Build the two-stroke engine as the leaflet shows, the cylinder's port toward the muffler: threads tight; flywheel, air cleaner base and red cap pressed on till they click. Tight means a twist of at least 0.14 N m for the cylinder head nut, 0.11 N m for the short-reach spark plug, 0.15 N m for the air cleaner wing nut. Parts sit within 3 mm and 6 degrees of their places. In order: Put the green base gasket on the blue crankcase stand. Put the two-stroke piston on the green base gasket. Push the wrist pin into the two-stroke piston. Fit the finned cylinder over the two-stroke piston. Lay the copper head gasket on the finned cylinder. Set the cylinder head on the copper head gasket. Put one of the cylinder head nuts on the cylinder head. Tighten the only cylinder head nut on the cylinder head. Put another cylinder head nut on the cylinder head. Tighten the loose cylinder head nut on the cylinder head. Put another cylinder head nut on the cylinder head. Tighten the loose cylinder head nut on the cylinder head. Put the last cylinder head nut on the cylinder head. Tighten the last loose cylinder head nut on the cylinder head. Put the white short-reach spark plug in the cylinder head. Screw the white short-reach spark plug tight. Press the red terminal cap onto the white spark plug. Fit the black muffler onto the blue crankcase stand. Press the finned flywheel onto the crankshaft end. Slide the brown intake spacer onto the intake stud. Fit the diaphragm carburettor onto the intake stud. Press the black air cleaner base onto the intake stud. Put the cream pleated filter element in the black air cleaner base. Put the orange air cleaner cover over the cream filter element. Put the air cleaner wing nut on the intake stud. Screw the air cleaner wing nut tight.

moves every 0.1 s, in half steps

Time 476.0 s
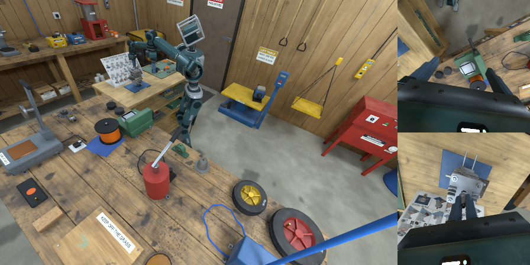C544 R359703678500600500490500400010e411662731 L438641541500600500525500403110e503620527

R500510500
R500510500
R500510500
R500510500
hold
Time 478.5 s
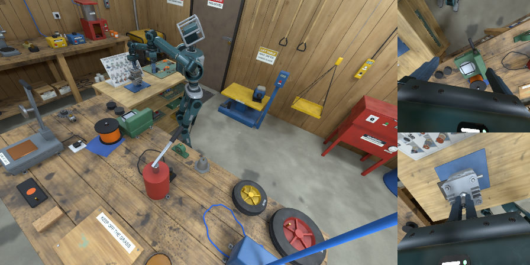C544 R359706678500600500573500568010e411667730 L438641541500600500525500403110e503620527

R500502500498616499500
R500502500498614499500
R500502500498614499500
R500502500498616499500
R500502500498608499500
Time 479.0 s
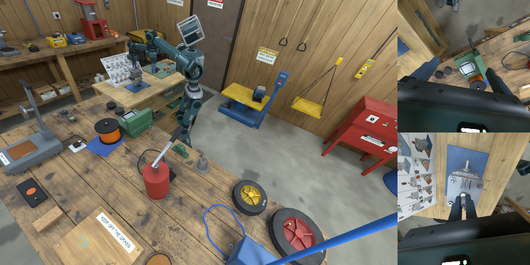C544 R359706678500600500595500469010e411669729 L438641541500600500525500403110e503620527

R500502500498568499500
hold
R500500500498504499500
hold
R500502500500500500510
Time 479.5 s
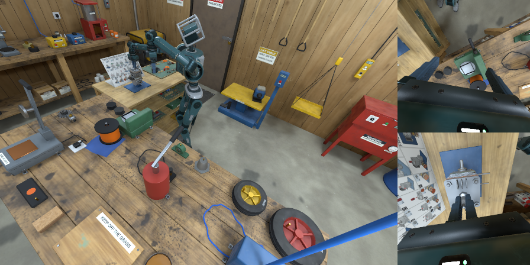C544 R359706678500600500587500451011e411670729 L438641541500600500525500403110e503620527

R500502500500500500506
hold
hold
R500498500500492500500
R500498500500450500500
